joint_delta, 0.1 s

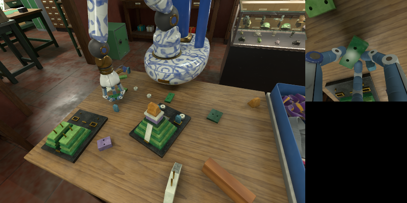R joints 34 32 5 130 -9 19 -62, 359 -172 850, -1 0 -100, 76 65 -1, 26, tips 0 -30 146, 12 11 143, -11 12 143. Torso joints 571. Base. Camera 777 231 1318, -65 -31 -69, -37 93 -7

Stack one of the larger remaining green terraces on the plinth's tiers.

R476497476418572585614485t500515495i494492496m506491496 B500500500
